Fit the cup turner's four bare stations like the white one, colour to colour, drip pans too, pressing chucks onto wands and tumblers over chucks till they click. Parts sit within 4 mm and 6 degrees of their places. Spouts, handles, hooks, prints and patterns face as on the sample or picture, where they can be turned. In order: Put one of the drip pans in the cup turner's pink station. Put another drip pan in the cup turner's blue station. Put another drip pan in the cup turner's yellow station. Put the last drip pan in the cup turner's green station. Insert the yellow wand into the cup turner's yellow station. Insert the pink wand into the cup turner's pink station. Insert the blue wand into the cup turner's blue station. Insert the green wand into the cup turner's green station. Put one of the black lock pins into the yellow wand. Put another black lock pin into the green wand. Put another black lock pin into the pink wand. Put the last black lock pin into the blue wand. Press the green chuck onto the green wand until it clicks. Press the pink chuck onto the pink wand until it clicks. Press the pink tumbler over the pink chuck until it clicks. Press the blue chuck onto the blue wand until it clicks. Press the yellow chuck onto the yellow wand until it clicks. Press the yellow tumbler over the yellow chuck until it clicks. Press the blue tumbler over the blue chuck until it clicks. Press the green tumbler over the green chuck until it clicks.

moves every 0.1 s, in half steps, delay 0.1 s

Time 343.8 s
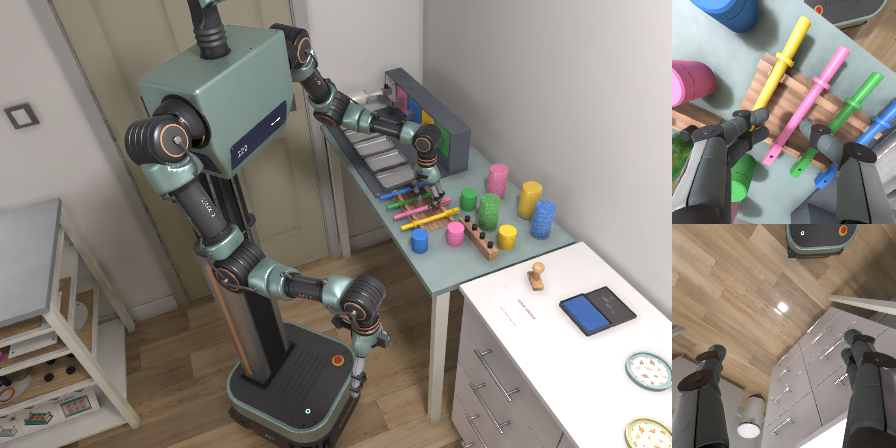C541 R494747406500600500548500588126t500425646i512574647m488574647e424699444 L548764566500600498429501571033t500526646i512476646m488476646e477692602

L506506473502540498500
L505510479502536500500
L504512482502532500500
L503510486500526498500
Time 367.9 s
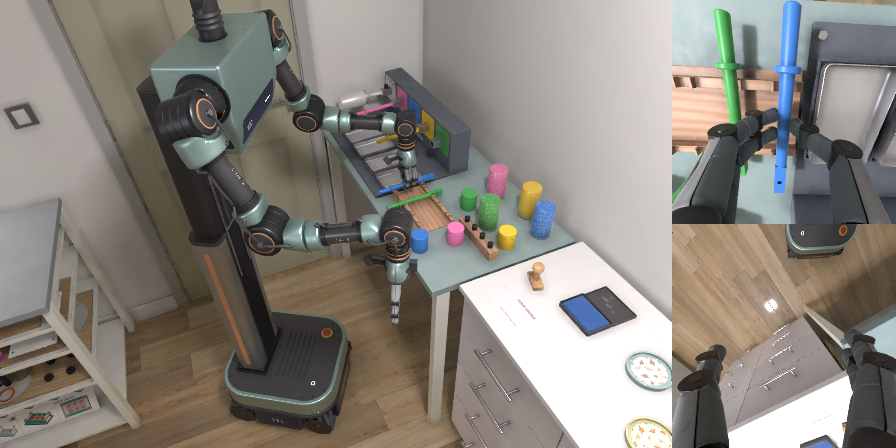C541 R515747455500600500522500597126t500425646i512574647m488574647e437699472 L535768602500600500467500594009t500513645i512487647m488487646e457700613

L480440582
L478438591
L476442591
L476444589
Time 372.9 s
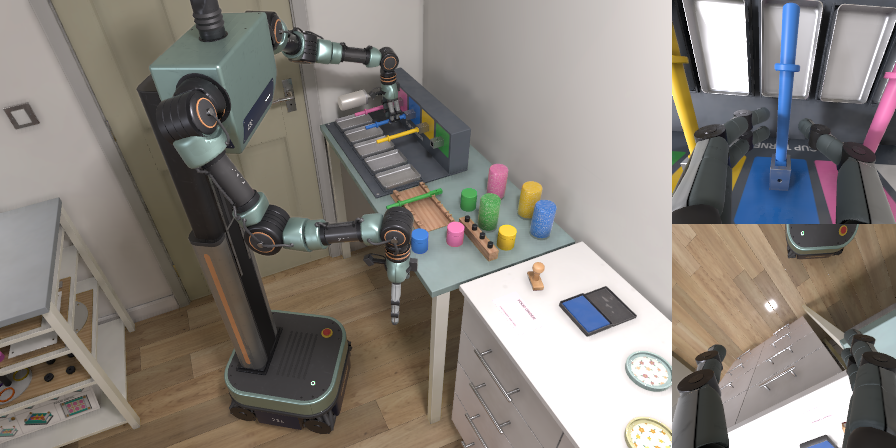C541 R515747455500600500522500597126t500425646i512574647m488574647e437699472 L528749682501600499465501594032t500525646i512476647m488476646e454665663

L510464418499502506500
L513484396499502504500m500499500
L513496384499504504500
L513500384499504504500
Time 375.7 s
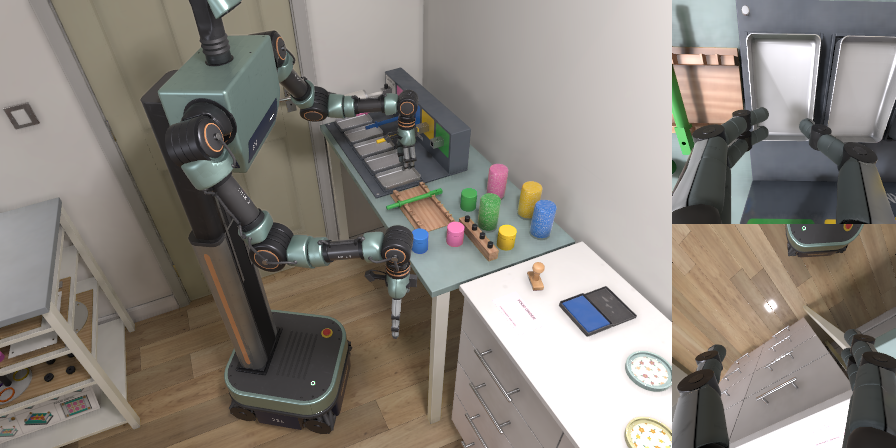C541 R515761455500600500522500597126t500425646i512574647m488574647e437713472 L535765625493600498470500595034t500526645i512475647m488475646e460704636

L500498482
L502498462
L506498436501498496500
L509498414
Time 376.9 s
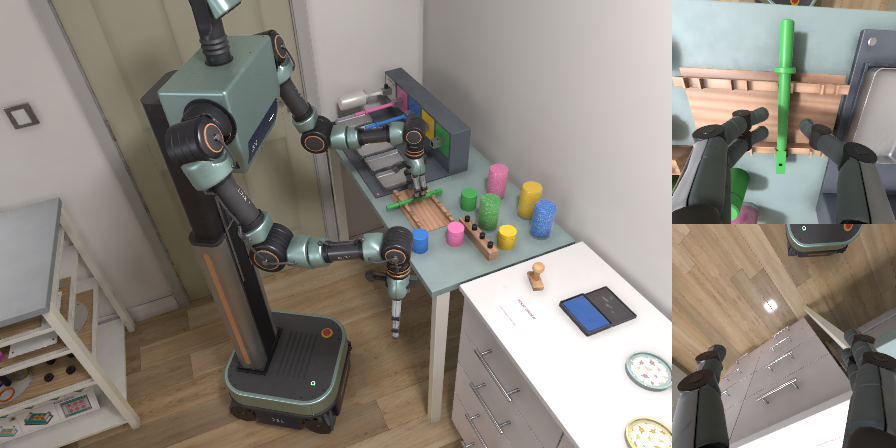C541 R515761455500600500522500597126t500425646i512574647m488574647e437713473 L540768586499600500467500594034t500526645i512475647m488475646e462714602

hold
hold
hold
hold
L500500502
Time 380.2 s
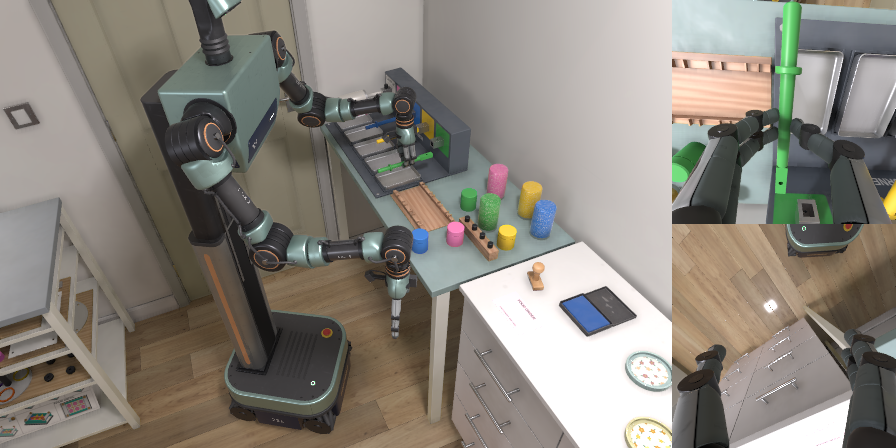C541 R514761455500600500522500597126t500425646i512574647m488574647e437713472 L535756614500600500467500594009t500514645i512488646m488488646e458707631

L496480544
L499490522
L498496508
hold
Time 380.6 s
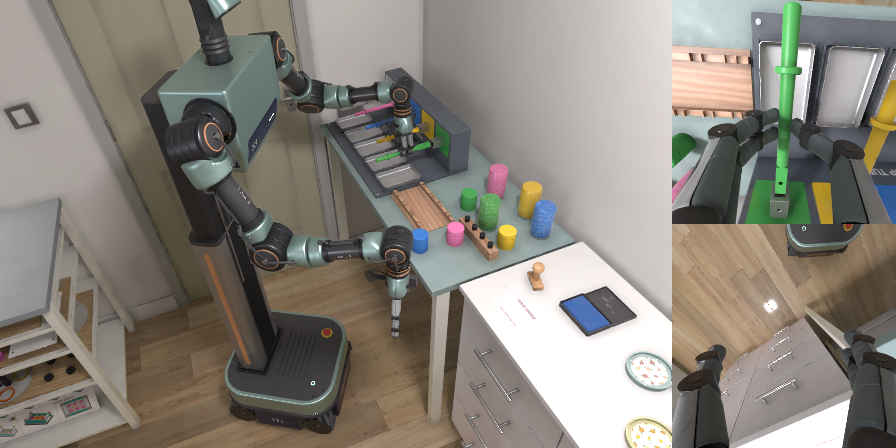C541 R515761455500600500522500597126t500425646i512574647m488574647e437713472 L535752624500600500467500594009t500514645i512488646m488488646e457701643

hold
L502496498498500500500
L508496502496500501500
L515496505
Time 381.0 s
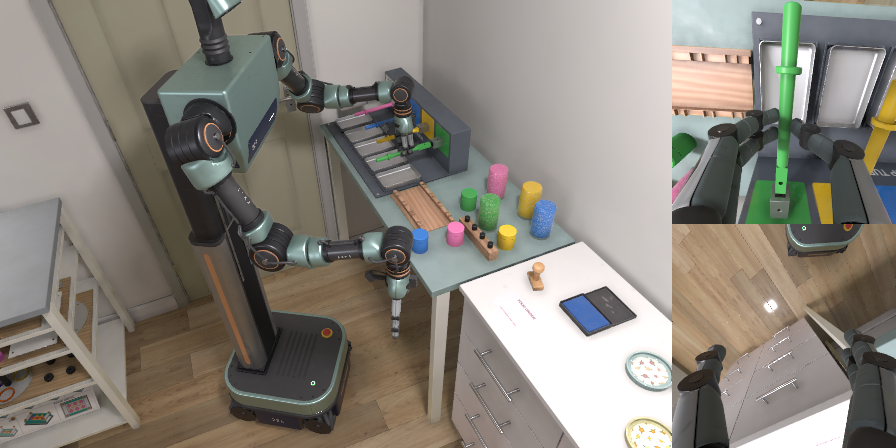C541 R514761455500600500522500597126t500425646i512574647m488574647e437713472 L535752624500600499467501594009t500514645i512488646m488488646e458700643

L521498507
L533498509
L542496513
L542496513
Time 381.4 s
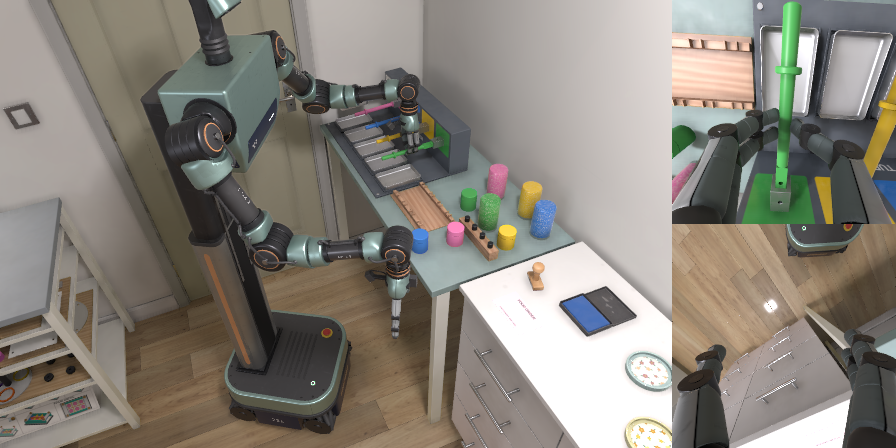C541 R515761455500600500522500597126t500425646i512574647m488574647e437713472 L541752626499600497467502594009t500514645i512488646m488488646e462700640

L530498511500500498500
L515502505501500496500t500481491i500517492
L502504500501500494500
L500502500
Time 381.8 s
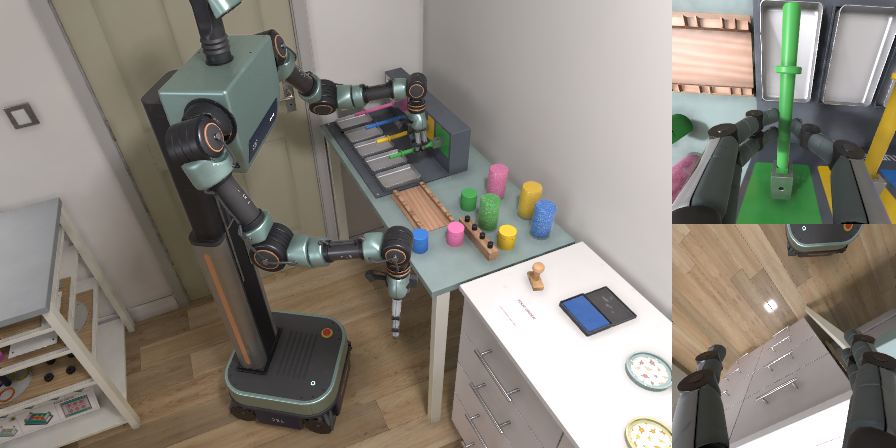C541 R515761455500600500522500597126t500425646i512574647m488574647e437713473 L547753628500600498467502594009t500514645i512489646m488488646e468700637

L500502502
L500502500
hold
Lt500485494i500513495m500512495
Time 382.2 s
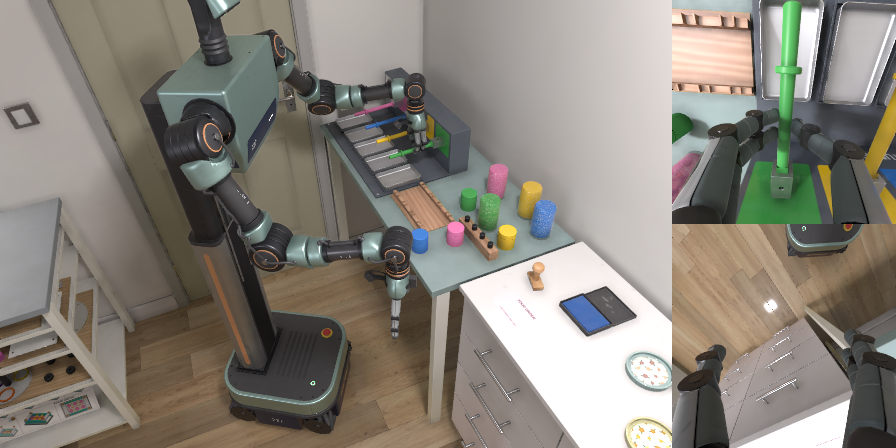C541 R514761455500600500522500597126t500425646i512574647m488574647e437713472 L547753628501600498467502594009t500514645i512489646m488488646e467700637

Lt500495498i500504498m500504498
L498502500t500501500i500499500m500499500
Lt500502500i500498500m500498500
Lt500503500i500497500m500497500
Lt500504500i500496500m500496500
L496496499t500506500i500493500m500494500
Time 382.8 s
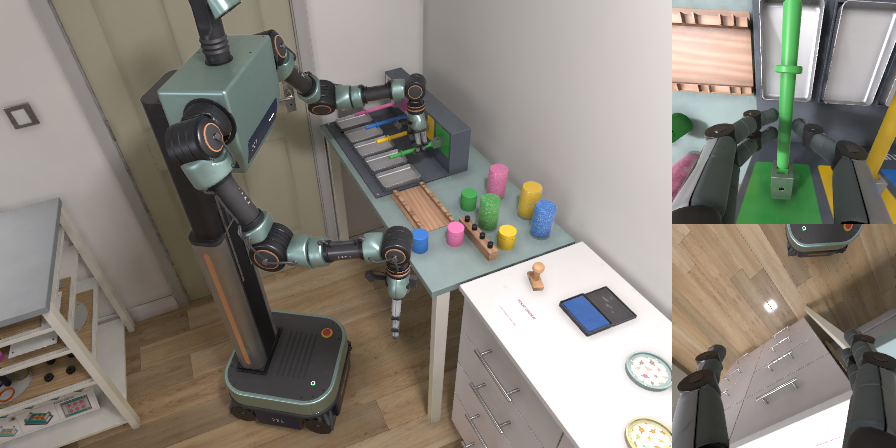C541 R515761455500600500522500597126t500425646i512574647m488574647e438713472 L547753628501600498467502594015t500518645i512486646m488486646e467700637

L496478499t500503500
L497460495502502500500m500496500
L499450477502510500500
L502454453500520498500
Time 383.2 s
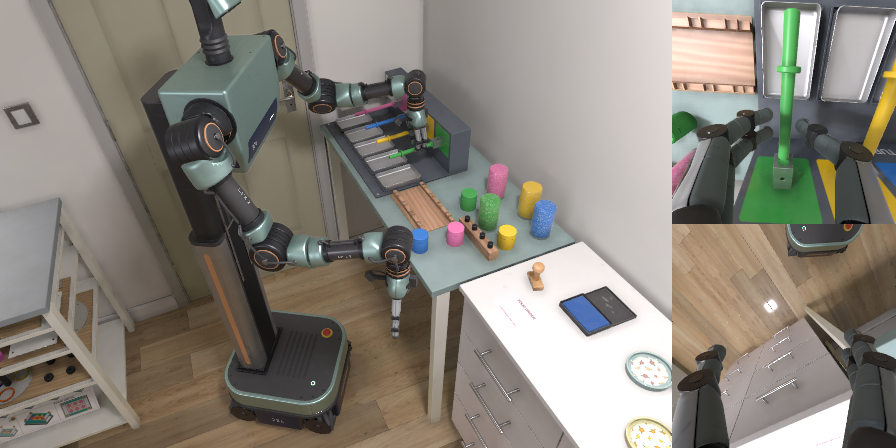C541 R514761455500600500522500597126t500425646i512574647m488574647e437713472 L547748628501600499468502595025t500522645i512480646m488480646e467699638

R498500498 L504486435500530498500
L505520431500534500500
L502538445500528500500
L501534466500520500500
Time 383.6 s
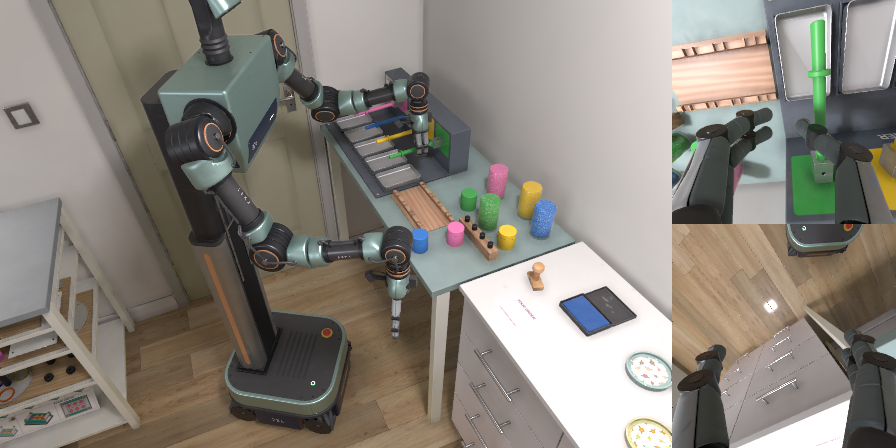C541 R515761455500600500522500597126t500425646i512574647m488574647e437713472 L548748615501600498488502599025t500521645i512479646m488480646e470703630

L497518485
L497504495
hold
hold
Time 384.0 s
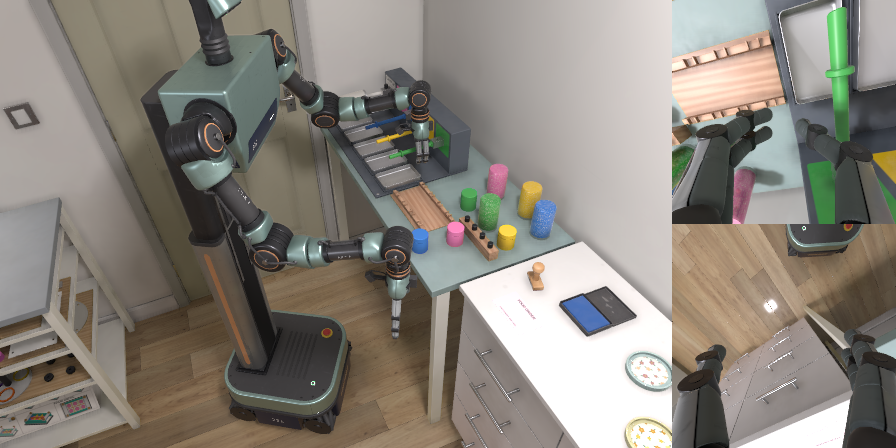C541 R515761455500600500522500597126t500425646i512574647m488574647e437713472 L548752612501600498494502600025t500521645i512479646m488479646e470705625

hold
L498498500 B505495500
B513486500
B523475500
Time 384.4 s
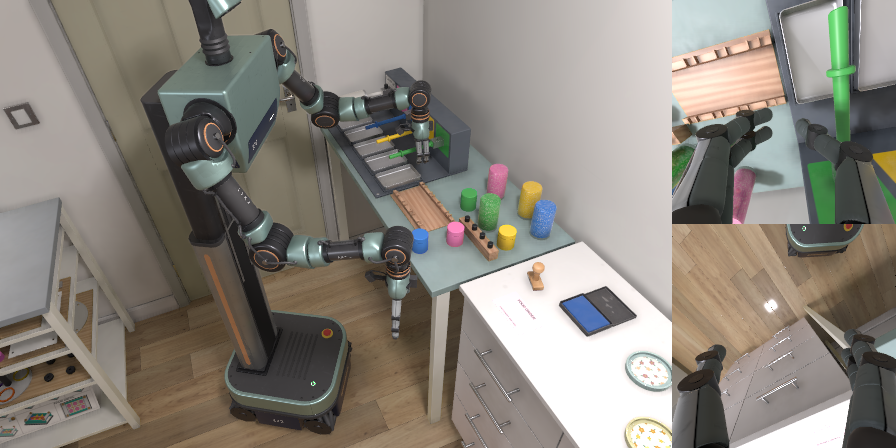C541 R515761454500600500522500597126t500425646i512574647m488574647e438713472 L549752612501600498494502600025t500521645i512479646m488479646e470705625

B531466500
B538458500
B542454500
B543453500
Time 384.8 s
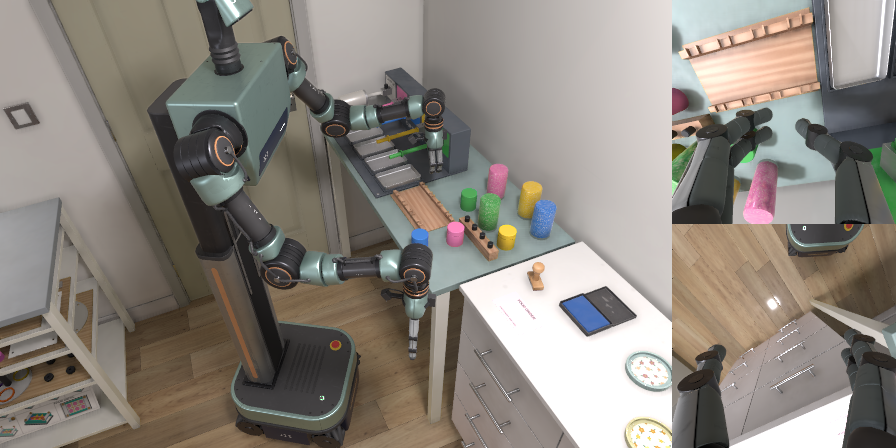C541 R525761436500600500522500597126t500425646i512574647m488574647e447713456 L559752593501600498494502600025t500521645i512479646m488479646e479705609

B542454500
B540457501
B535462501
B527471500
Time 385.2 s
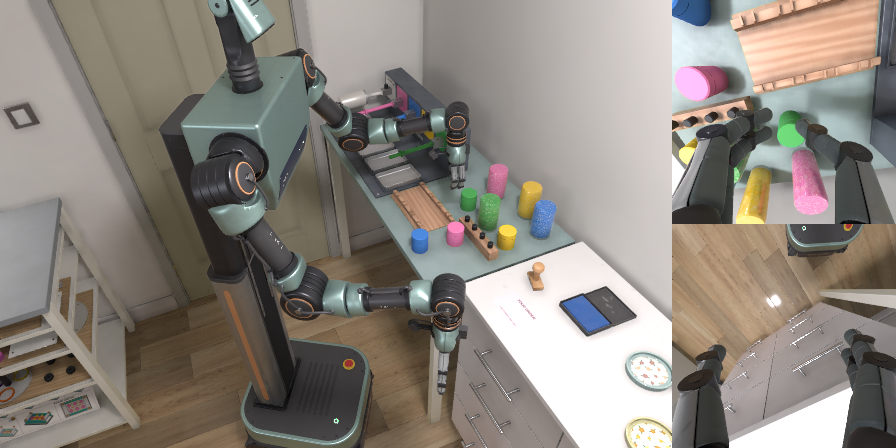C541 R539761413500600500522500598126t500425646i512574647m488574647e460713433 L572751571501600498494502600025t500521645i512479646m488479646e492705586

B518479499
B509490500
hold
hold
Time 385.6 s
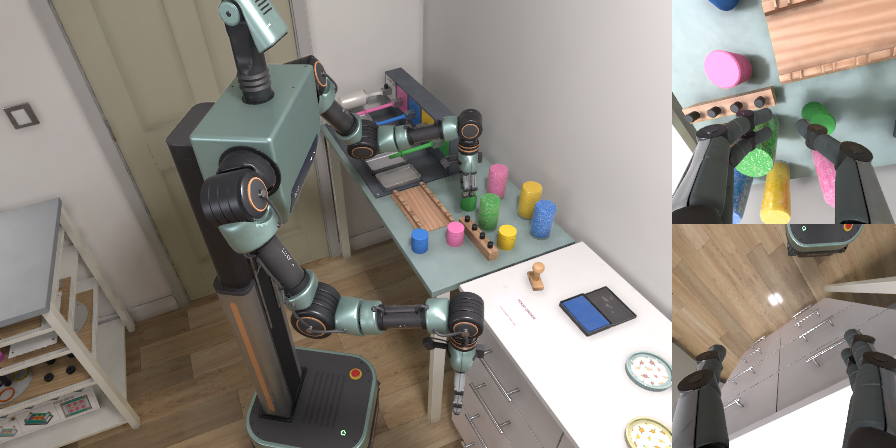C541 R544762404500600501522500597126t500425646i512574647m488574647e466713422 L577751561501600499494501600025t500521645i512479646m488479646e498705575

hold
hold
hold
hold
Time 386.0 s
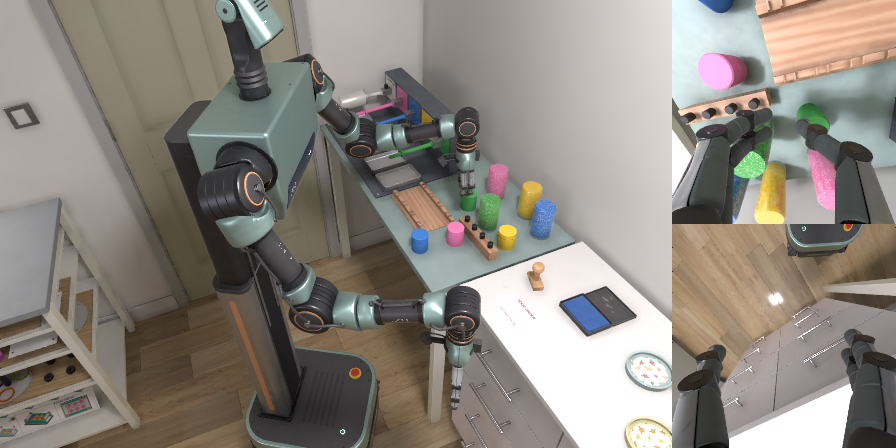C541 R543761406500600500522500598126t500425646i512574647m488574647e466713423 L576752564501600498494502600025t500521645i512479646m488479646e498705576

hold
hold
hold
hold
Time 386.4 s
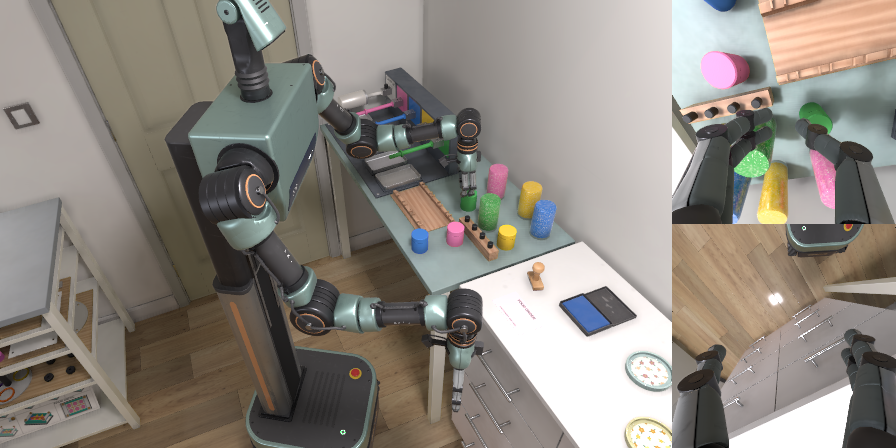C541 R543761405500600500522500598126t500425646i512574647m488574647e466713423 L577752563501600498494502600025t500521645i512479646m488479646e498705576

L499500487500506500500
L500500471500514500500t500495498i500503499m500503499
L500502455502522500500t500498500i500502500m500502500
L500504443502530500500t500495498i500503499m500503499
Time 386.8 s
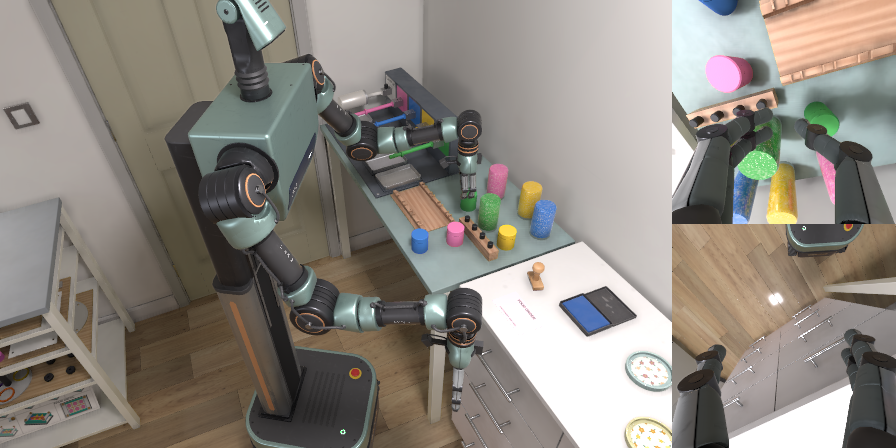C541 R543761405500600500522500598126t500425646i512574647m488574647e466713423 L577752559501600498501502600022t500519644i512480646m488481646e498706573

L501506433502534500500t500489496i500509497m500509497
L501508429502538498500t500499500i500501500m500501500
L503508429502538498500t500495499i500504499m500504499
L505510431502538500500t500507503i500496502m500496502
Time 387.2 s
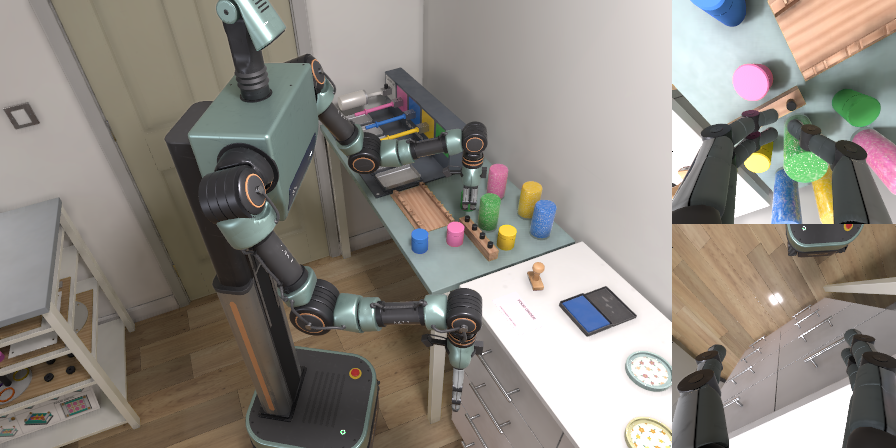C541 R543761405500600500522500598126t500425646i512574647m488574647e466713423 L578754546501600500526500597011t500514643i512485645m488485645e500709561

L512512435502538500500i500497502m500497502
L519516443502536500500
L524522454500536500500
L527528471500532500500
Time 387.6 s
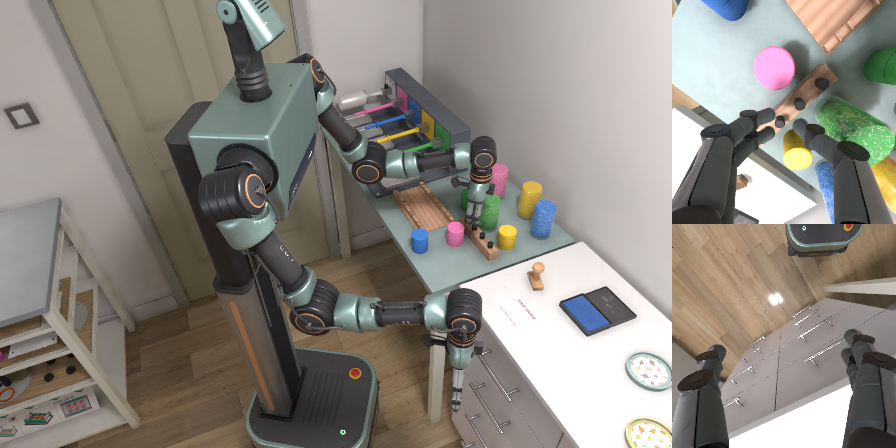C541 R543761405500600500522500598126t500425646i512574647m488574647e466713423 L581757532500600501551499586019t500519645i512482647m488482646e502708548

L521528486498526500500
L515524499498518500500
L505512503
L500502502500502500500
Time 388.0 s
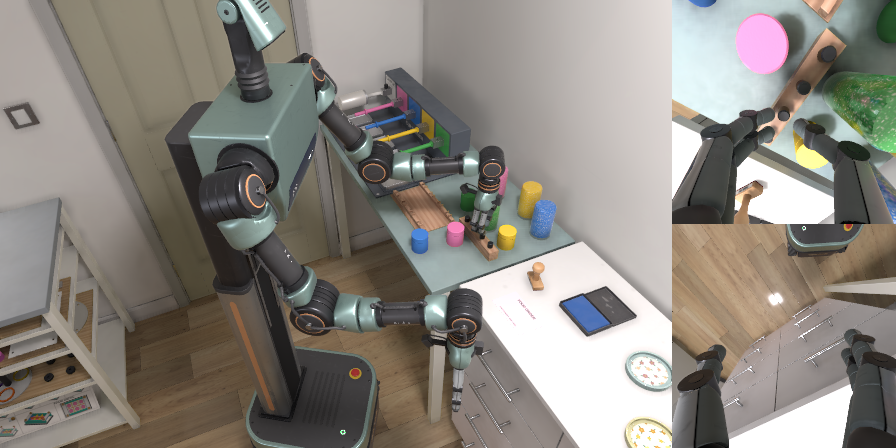C541 R543761405500600500522500598126t500425646i512574647m488574647e466713423 L586763530500600500565500576020t500519645i512482647m488482647e507706544

L498498502
hold
hold
L498506500
L500514500
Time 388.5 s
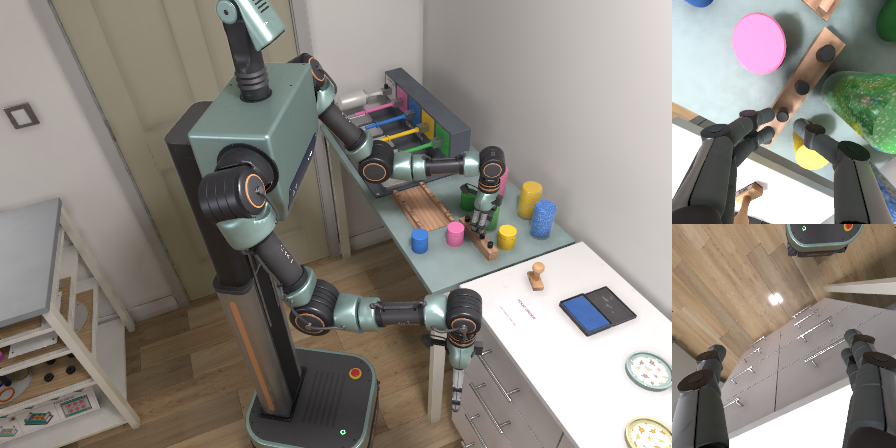C541 R543761405500600500522500598126t500425646i512574647m488574647e466713423 L586763530500600500565500576020t500519645i512482647m488482647e507705544

L498520500
L498522500
L498520502
L500512502
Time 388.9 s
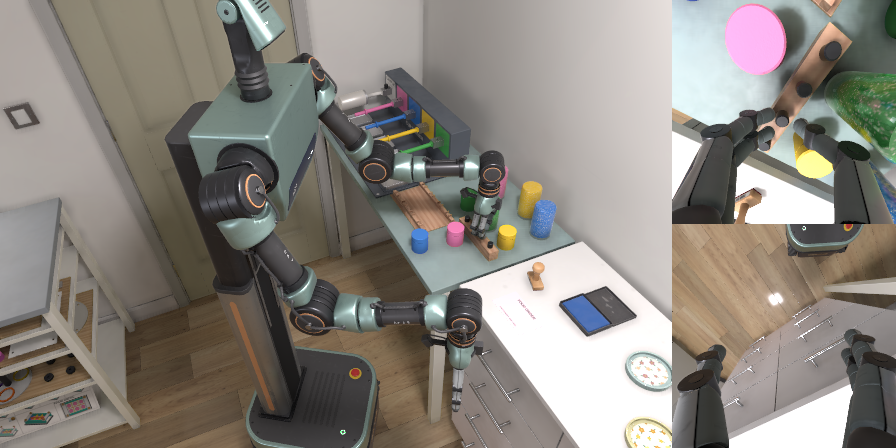C541 R543761405500600500522500598126t500425646i512574647m488574647e466713423 L586768530500600500565500576020t500519645i512482647m488482647e507705544

hold
L498500500
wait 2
Lt500497500i500504500m500504500
L498500500t500496500i500505500m500505500
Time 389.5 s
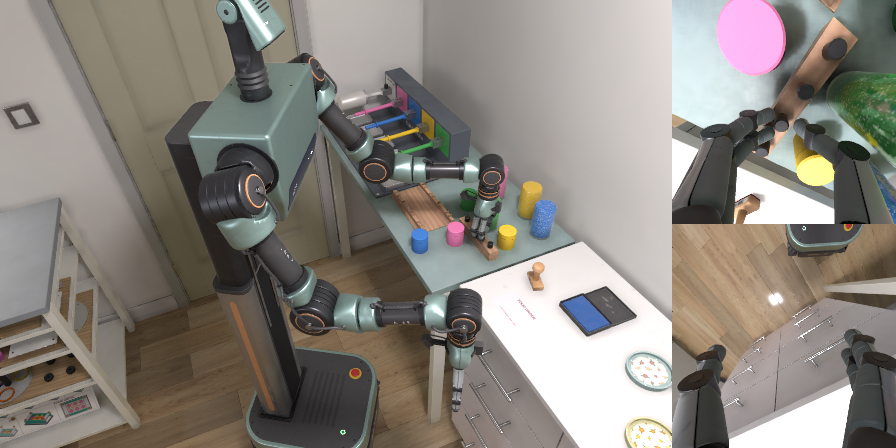C541 R543761405500600500522500598126t500425646i512574647m488574647e466713423 L586770530500600500565500576020t500519645i512482647m488482647e508705544

Lt500496500i500505500m500505500
Lt500496500i500505500m500505500
Lt500496500i500505500m500505500
Lt500498500i500506500m500505500
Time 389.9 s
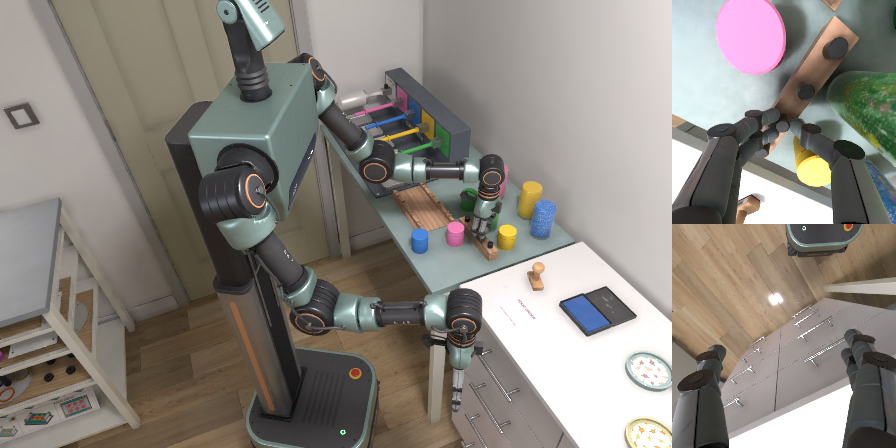C541 R543761405500600500522500598126t500425646i512574647m488574647e466713423 L586770530500600500565500576010t500515645i512488647m488488647e508705544

Li500502499m500501499
L498494502t500496498i500503498m500503498
L498482502t500492497i500505497m500505497
L498466502
L498452502i500506498
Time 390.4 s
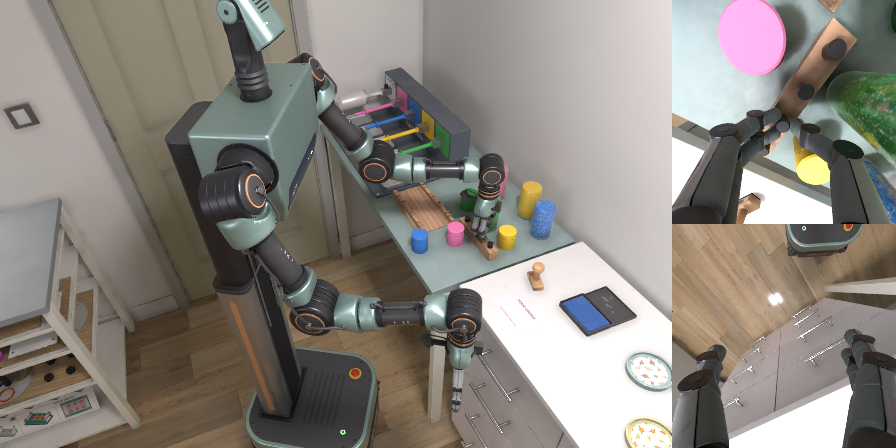C541 R543761405500600500522500598126t500425646i512574647m488574647e466713423 L586768530500600500565500576008t500514645i512489647m488489646e508705544

L495444505
L487440522500494502500
L478440546499488504500
L472444572501484504500
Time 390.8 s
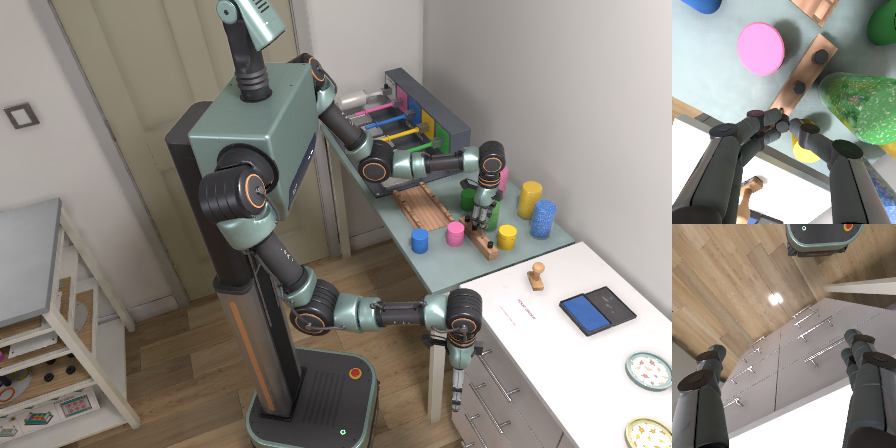C541 R543761405500600500522500598126t500425646i512574647m488574647e466713423 L585758532500600500564500577007t500513645i512489647m488490646e507706546

L470450590501482506500
L472458600501482506500
L475466605501482506500
L478474608499482504500
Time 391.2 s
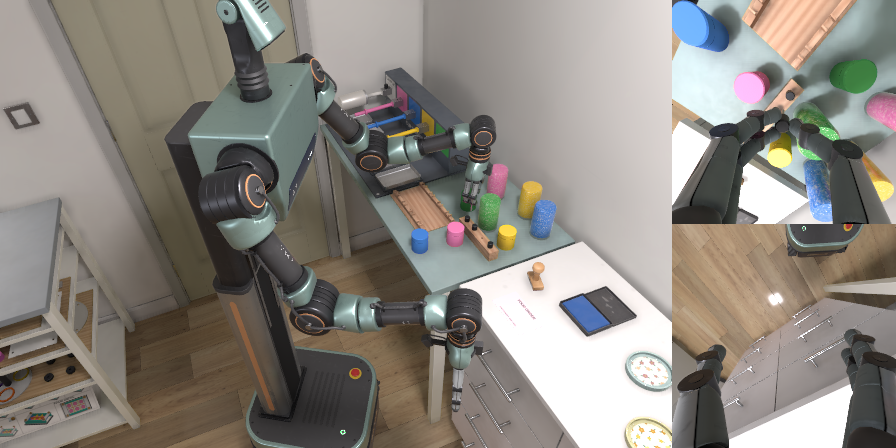C541 R543761405500600500522500598126t500425646i512574647m488574647e466713423 L579747549496600500554502584007t500513645i512489647m488490646e505706562

L480476610499482504500
L478478608499484504500
L478478608499484504500
L480480608500484502500
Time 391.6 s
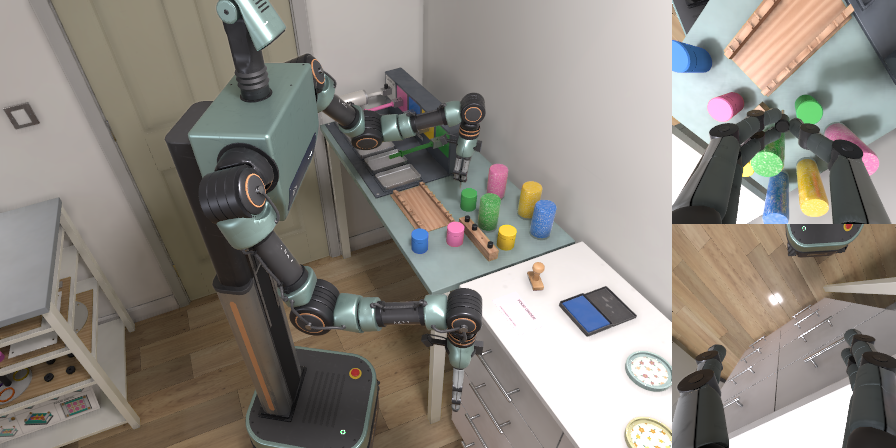C541 R543761405500600500522500598126t500425646i512574647m488574647e466713423 L576743569494600499544504590007t500513645i512489647m488490646e501700582

L480480610500484502500
L478480610500484502500
L479480606500484502500
L478478608502482502500
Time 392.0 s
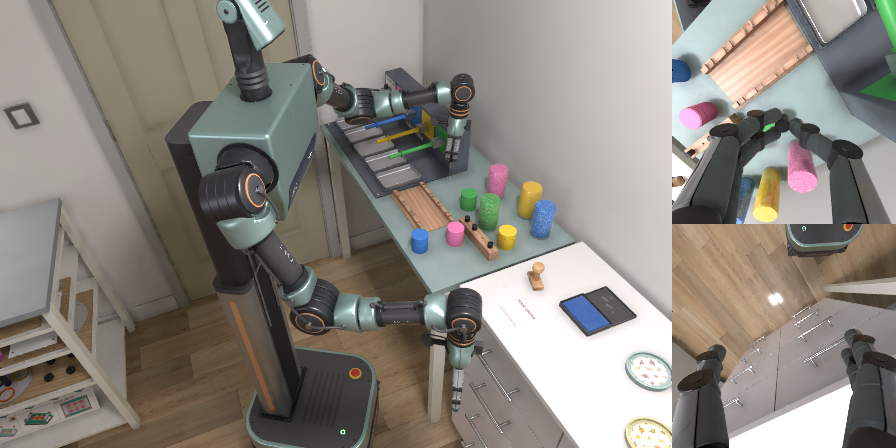C541 R543761405500600500522500598126t500425646i512574647m488574647e466713423 L571739595492600497532505595007t500513645i512489647m488490646e497689600

L476480607502482502500
L476478609500482500500
L474480607500484500500
L475480605502484500500
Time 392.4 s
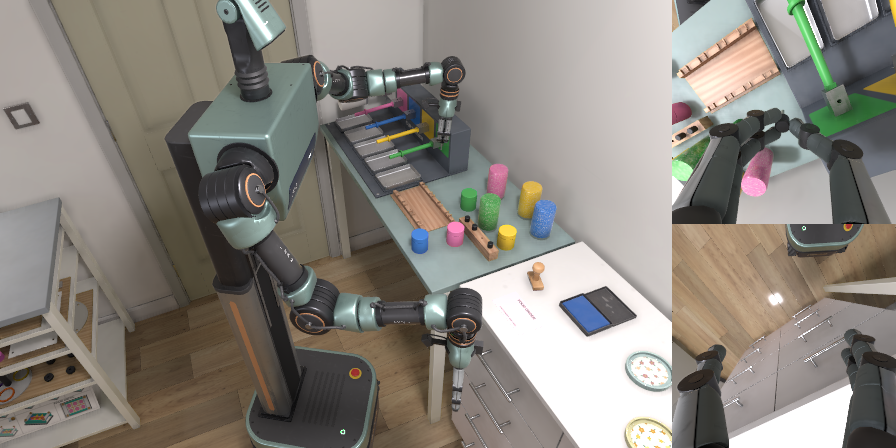C541 R543761405500600500522500598126t500425646i512574647m488574647e466713423 L567735618491599496519506598007t500513645i512489647m488490646e493677611

L472484609502482498500
L472486609501482496500
L470490606501482494500
L473500603504482493500
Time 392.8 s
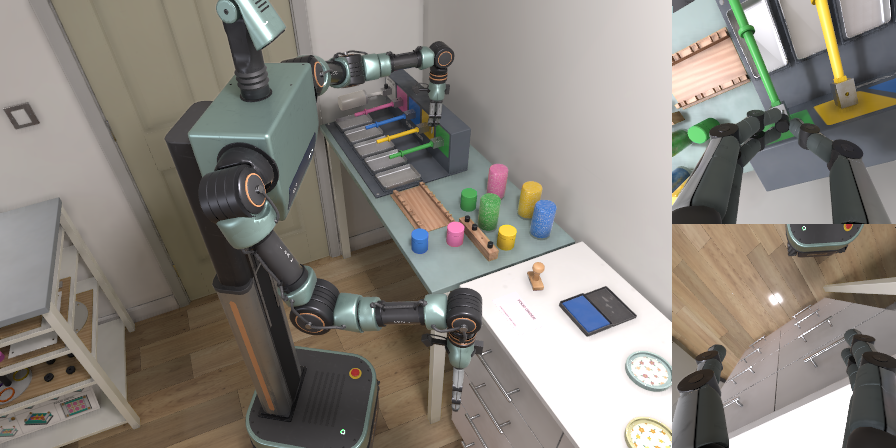C541 R543761405500600500522500598126t500425646i512574647m488574647e466713423 L562732641492600495507505600007t500513645i512489647m488490646e492668616

L476510591504482491500
L481516567504486491500
L488516544504490493500
L493510521503494497500
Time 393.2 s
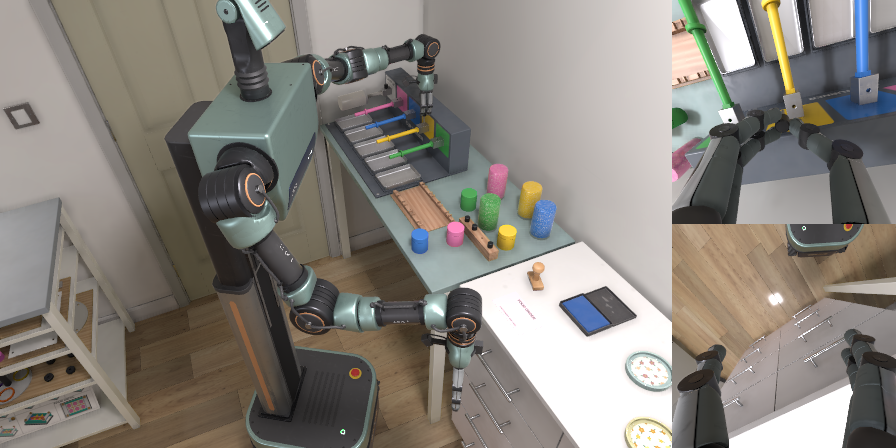C541 R543761405500600500522500598126t500425646i512574647m488574647e466713423 L558734660499600496494504600007t500513645i512489647m488490646e494665616

hold
hold
hold
hold
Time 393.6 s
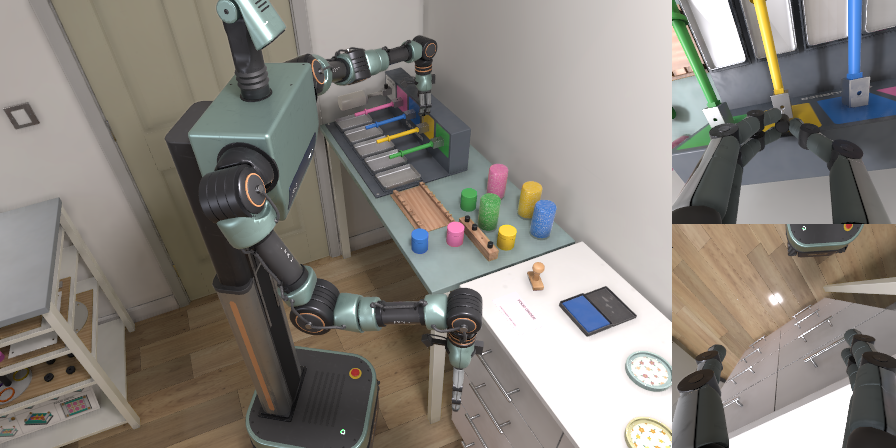C541 R543761405500600500522500598126t500425646i512574647m488574647e466713423 L557736663500600497492503600007t500513645i512489647m488490646e495666615

hold
L497496495
L495496493
hold
hold
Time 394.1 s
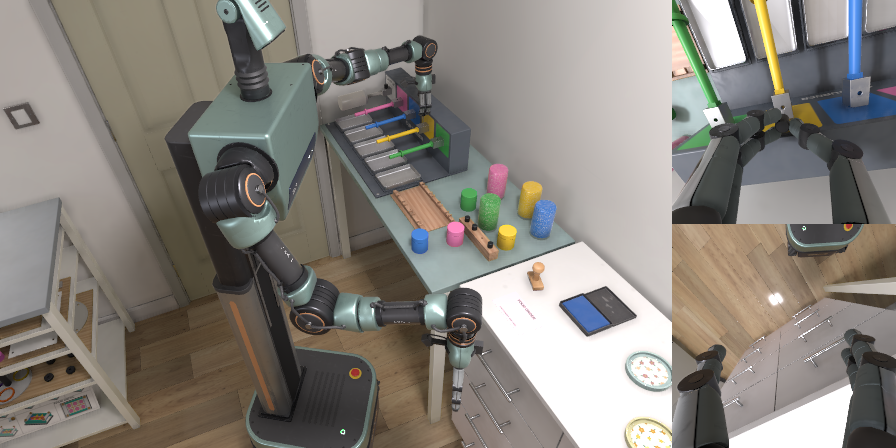C541 R543761405500600500522500598126t500425646i512574647m488574647e466713423 L557736663500600497492503600007t500513645i512489647m488490646e495666616

hold
L497500497502500498500
L495506497
L495514497502500498500
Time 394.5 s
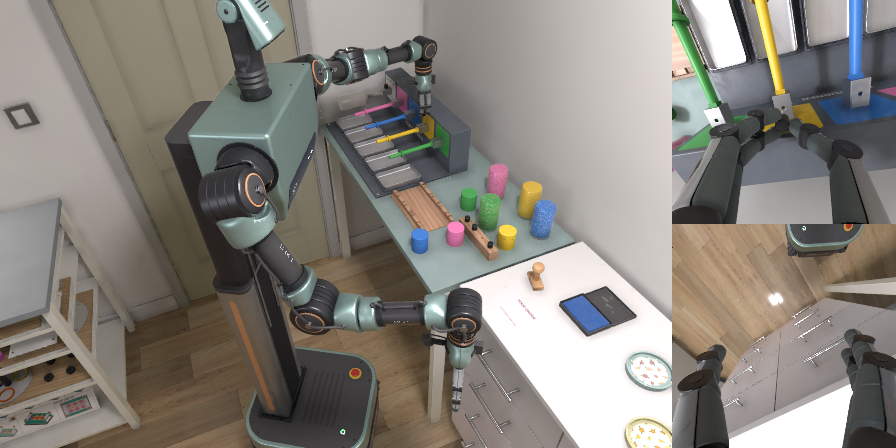C541 R543761405500600500522500598126t500425646i512574647m488574647e466713423 L557736663500600498492502600007t500513645i512489647m488490646e494666616

L497516497
L497512497
hold
L497502497t500493497m500504499
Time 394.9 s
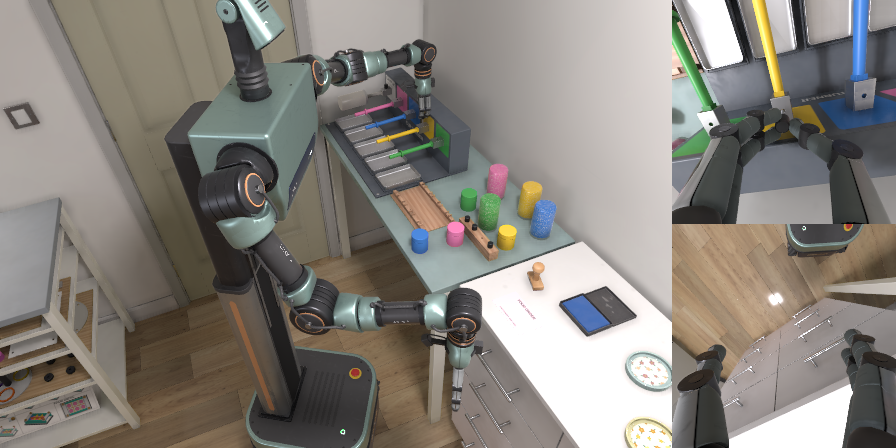C541 R543761405500600500522500598126t500425646i512574647m488574647e466713423 L557739663501600499492501600007t500513645i512489647m488490646e494667616

hold
L498504500500500498500t500491496i500507497m500505499
L496516499502500492500t500486493i500512495m500510496
L496528499505500487500t500484492i500513494m500512495
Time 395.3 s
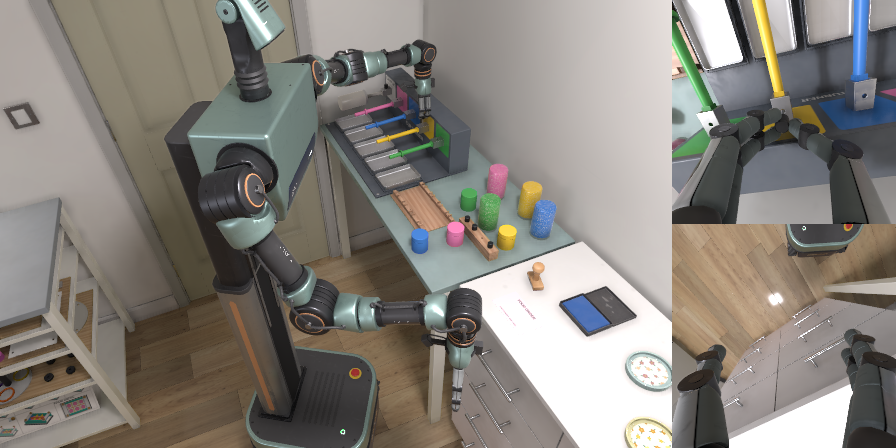C541 R543761405500600500522500598126t500425646i512574647m488574647e466713423 L557739663501600499492501600007t500513645i512489647m488489646e494667616

L495534497505500487500
L494532499503500488500t500485493
L498522500
hold
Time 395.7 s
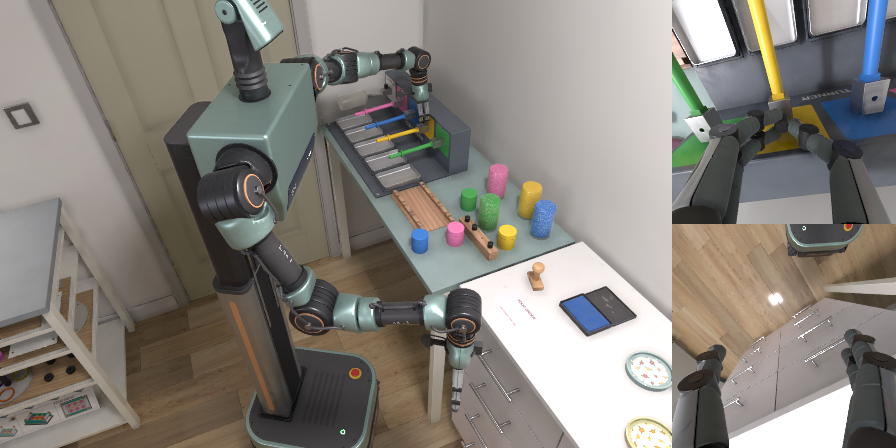C541 R543761405500600500522500598126t500425646i512574647m488574647e466713423 L557744663510600502492499600005t500512644i512490646m488490646e487667618

L500506498
hold
Lt500489495i500510497m500509497
Lt500496499i500503499m500503499
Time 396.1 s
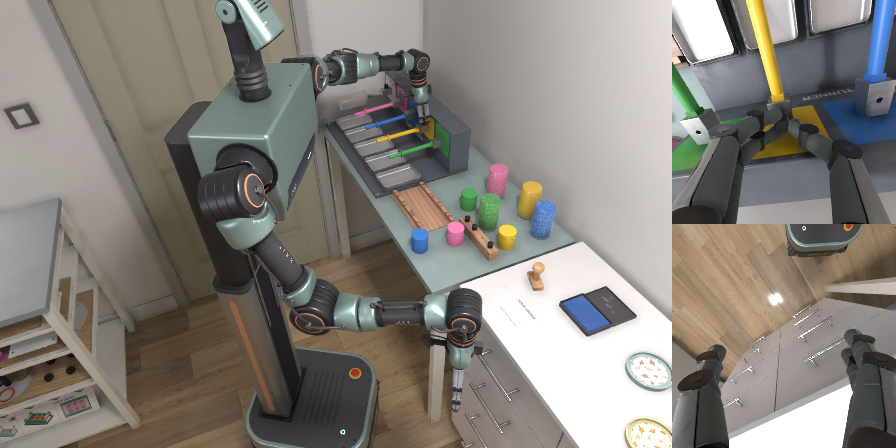C541 R543761405500600500522500598126t500425646i512574647m488574647e466713423 L557745663510599502492499600005t500512644i512490646m488490646e487667618

L498502500t500501500i500499500m500499500
Lt500502500i500498500m500498500
Lt500503500i500497500m500497500
L497500497t500503500i500496500m500496500
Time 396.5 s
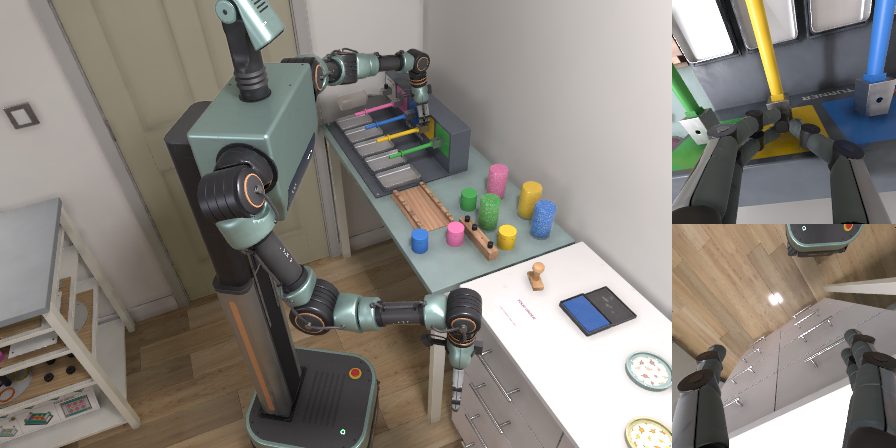C541 R543761405500600500522500598126t500425646i512574647m488574647e466713423 L557745663511599502492499600009t500514645i512488646m488488647e487667618

L495496497t500503500
L493478496t500501500
L490462492i500498500m500497500
L490454469499504506500t500501501
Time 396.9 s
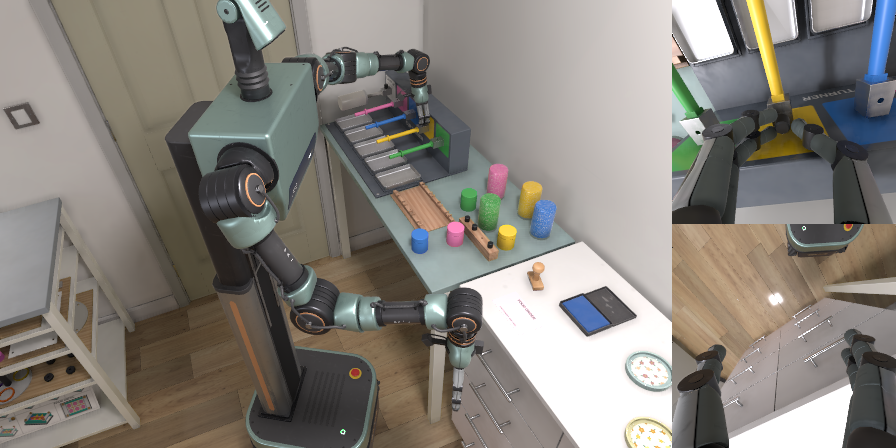C541 R543761405500600500522500598126t500425646i512574647m488574647e466713423 L557745663510599502492499600015t500517645i512484646m488485647e486665619

L494458443497508516500t500502501i500498501
L506468415496510518500
L515486397497512516500
L518500389499512512500
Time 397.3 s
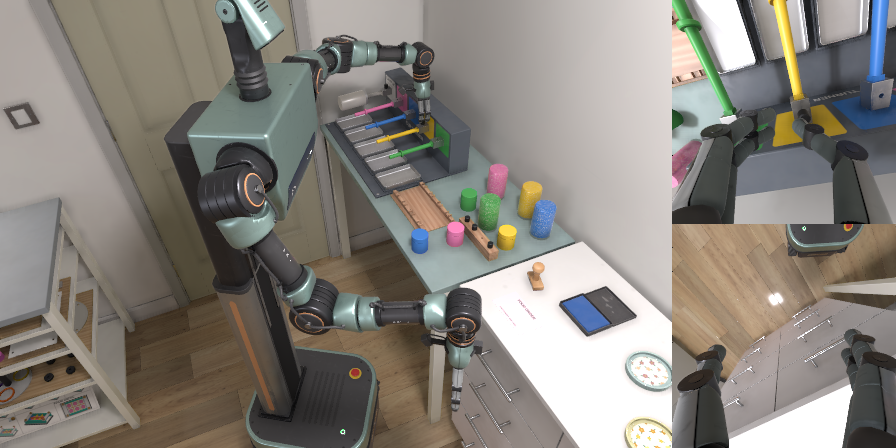C541 R543761405500600500522500598126t500425646i512574647m488574647e466713423 L556737655504600500495500600018t500518645i512483646m488483647e484658622

L519506387500510510500
L519506387499510506500
L520508390499510504500
L521510388500512502500
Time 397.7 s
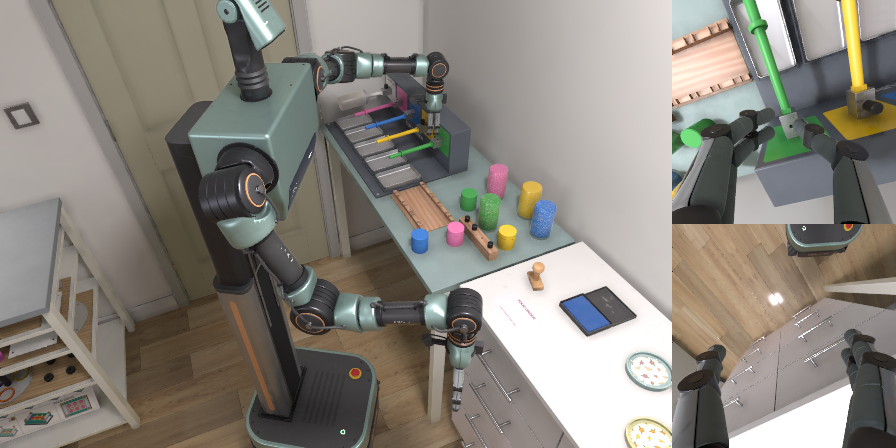C541 R543761405500600500522500598126t500425646i512574647m488574647e466713423 L561738630495600500504501600019t500519646i512482647m488482647e486667619

L521510388500512502500
L520508390500510502500
L521508386500510502500
L519510387500510500500
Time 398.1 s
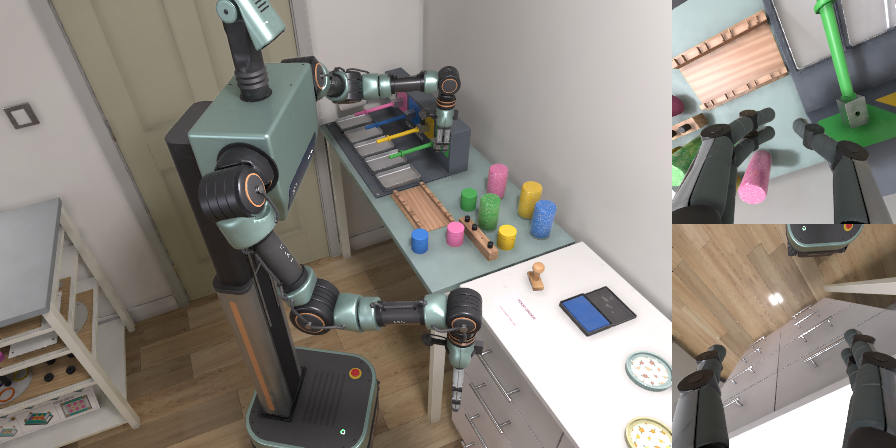C541 R543761405500600500522500598126t500425646i512574647m488574647e466713423 L566740607493600500512501599019t500519646i512482647m488482647e490682609

L517510387500510500500
L517510387502510500500
L519510387502512500500
L519512387500512500500
